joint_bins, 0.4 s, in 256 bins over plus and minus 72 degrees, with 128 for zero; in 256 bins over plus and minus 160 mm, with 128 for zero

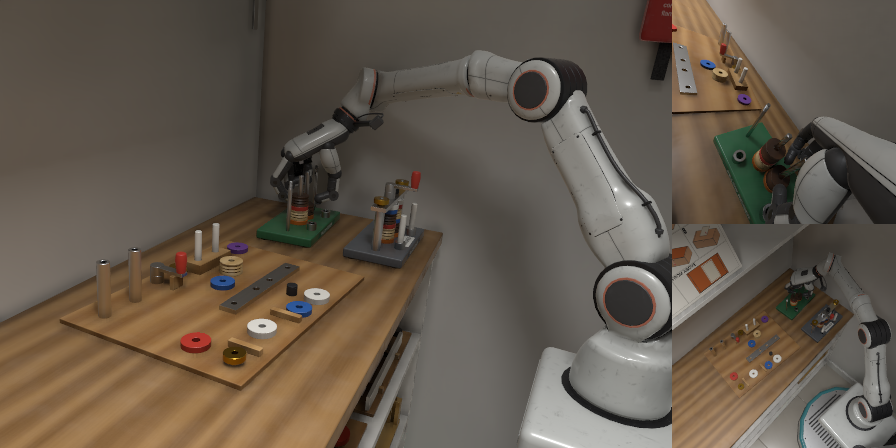R joints 24 34 69 16 74 -95, 736 -160 913, 0 0 -100, 79 61 0, 23, tips 24 35 155, 24 95 156, 9 64 89, -14 61 80, -31 59 72. Torso joints 362. Base. Camera 168 930 1276, 39 -87 -31, -90 -43 9

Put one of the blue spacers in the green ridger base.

127 123 118 119 142 133 47 128 128 128 127 130 128 128 126 134 128 125 132 128 125 130 128 128 128 128
